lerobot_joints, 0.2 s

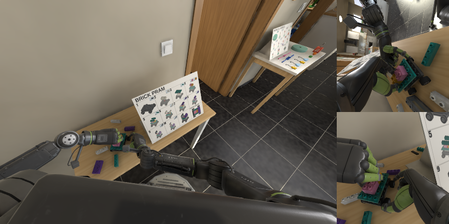R joints 26 -3 -87 83 -21 -48 120, 309 267 790, -2 74 -68, 100 2 0, 54, tips 19 -1 124, 15 93 125, 6 44 73, -10 41 65, -22 40 59. L joints -44 62 14 120 93 -36 -100, 315 317 839, 53 3 -85, -6 100 -1, 15, tips 14 -25 124, 16 -65 126, 7 -45 62, -10 -43 56, -22 -41 51. Torso joints 464. Base. Camera 92 10 1424, 59 6 -80, 11 -99 0
{"right_j1.pos": 25.6, "right_j2.pos": -3.4, "right_j3.pos": -86.6, "right_j4.pos": 83.1, "right_j5.pos": -20.6, "right_j6.pos": -48.4, "right_j7.pos": 119.9, "right_grip.pos": 56, "right_thumb_x.pos": 18.7, "right_thumb_y.pos": -0.6, "right_thumb_z.pos": 123.8, "right_index_x.pos": 14.6, "right_index_y.pos": 93.0, "right_index_z.pos": 124.9, "right_middle_x.pos": 6.4, "right_middle_y.pos": 43.8, "right_middle_z.pos": 73.1, "right_ring_x.pos": -9.8, "right_ring_y.pos": 40.5, "right_ring_z.pos": 64.8, "right_little_x.pos": -21.6, "right_little_y.pos": 39.7, "right_little_z.pos": 58.8, "left_j1.pos": -44.0, "left_j2.pos": 62.4, "left_j3.pos": 13.7, "left_j4.pos": 120.4, "left_j5.pos": 93.3, "left_j6.pos": -36.4, "left_j7.pos": -99.8, "left_grip.pos": 16, "left_thumb_x.pos": 14.3, "left_thumb_y.pos": -25.0, "left_thumb_z.pos": 124.1, "left_index_x.pos": 15.7, "left_index_y.pos": -65.2, "left_index_z.pos": 125.5, "left_middle_x.pos": 6.8, "left_middle_y.pos": -45.1, "left_middle_z.pos": 62.4, "left_ring_x.pos": -10.1, "left_ring_y.pos": -43.3, "left_ring_z.pos": 55.8, "left_little_x.pos": -21.8, "left_little_y.pos": -41.5, "left_little_z.pos": 50.9, "t1.pos": 463.8, "forward.pos": 0.0, "left.pos": 0.0, "turn_left.pos": 0.0}

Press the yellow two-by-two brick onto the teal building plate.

{"right_j1.pos": 25.5, "right_j2.pos": -3.4, "right_j3.pos": -86.7, "right_j4.pos": 82.9, "right_j5.pos": -21.0, "right_j6.pos": -48.2, "right_j7.pos": 120.0, "right_grip.pos": 52, "right_thumb_x.pos": 15.1, "right_thumb_y.pos": 2.7, "right_thumb_z.pos": 124.1, "right_index_x.pos": 14.7, "right_index_y.pos": 91.4, "right_index_z.pos": 125.2, "right_middle_x.pos": 6.4, "right_middle_y.pos": 43.8, "right_middle_z.pos": 72.4, "right_ring_x.pos": -9.9, "right_ring_y.pos": 40.5, "right_ring_z.pos": 64.2, "right_little_x.pos": -21.4, "right_little_y.pos": 39.7, "right_little_z.pos": 58.9, "left_j1.pos": -44.3, "left_j2.pos": 62.7, "left_j3.pos": 14.5, "left_j4.pos": 120.8, "left_j5.pos": 93.4, "left_j6.pos": -36.9, "left_j7.pos": -99.3, "left_grip.pos": 2, "left_thumb_x.pos": 14.3, "left_thumb_y.pos": -27.9, "left_thumb_z.pos": 123.6, "left_index_x.pos": 15.4, "left_index_y.pos": -62.2, "left_index_z.pos": 124.9, "left_middle_x.pos": 6.8, "left_middle_y.pos": -45.2, "left_middle_z.pos": 62.4, "left_ring_x.pos": -10.3, "left_ring_y.pos": -43.6, "left_ring_z.pos": 55.6, "left_little_x.pos": -21.1, "left_little_y.pos": -40.6, "left_little_z.pos": 51.5, "t1.pos": 463.7, "forward.pos": 0.0, "left.pos": 0.1, "turn_left.pos": 0.0}
